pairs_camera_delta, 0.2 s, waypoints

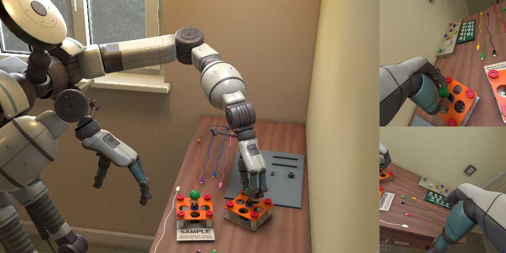R -177 161 1322, -1 89 45, 92 19 -35, 119, tips 21 -14 152, 30 130 154, 6 130 155. L 200 212 1694, 0 89 45, -43 -41 80, 26, tips 22 -36 153, 34 -83 154, 8 -81 154. Base. Camera 1059, 1 -89 -45

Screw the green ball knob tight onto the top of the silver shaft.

R: position x=+0 y=+0 z=+0 | L: position x=+1 y=+0 z=-2 rotation rx=-0.6 ry=+13.8 rz=+7.1 grip=-15 thumb thumb_x=+1 thumb_y=-16 thumb_z=-4 index index_x=-1 index_y=+7 index_z=-2 middle middle_x=+1 middle_y=+8 middle_z=-3 | base forward=+0 left=+0 turn_left=+0.0
